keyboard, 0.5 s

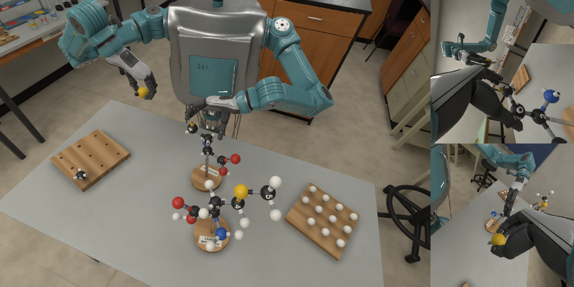R -202 433 564, -7 99 15, 90 13 -41, 28, tips 16 25 124, 23 68 125, 6 68 126. L -8 499 487, -44 86 -24, 85 31 -43, 96, tips 15 12 123, 24 -105 124, 6 -105 126. Base. Camera 779, 4 77 64, 100 -5 0

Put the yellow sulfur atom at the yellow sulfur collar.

R> d113 r93 w11 i1 e19 j8 x15 thumb -1 -2 1 index 1 1 1 L> d21 r10 w7 i2 q3 j8
